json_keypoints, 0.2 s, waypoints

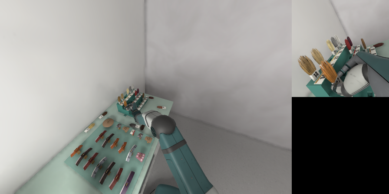R 525 652 90, -1 94 -35, 100 1 0, 10, tips 14 30 124, 15 65 125, 6 44 66. Base. Head 26 39. Camera 17 210 731, 70 34 -63, 43 -90 0
{"arm": {"points": [526.3, 539.7, 131.5, 509.8, 652.0, 89.8, 539.9, 652.4, 89.7], "thumb": [14.3, 29.6, 124.1], "index": [15.1, 65.1, 125.4], "middle": [6.4, 44.4, 66.0]}, "base": [0.0, 0.0, 0.000], "head": [0.448, 0.683]}

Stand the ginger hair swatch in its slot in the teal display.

{"arm": {"points": [525.9, 539.9, 126.3, 514.9, 652.3, 84.5, 534.9, 652.5, 84.5], "thumb": [14.6, 33.4, 123.3], "index": [15.6, 60.6, 124.5], "middle": [6.3, 44.0, 65.7]}}
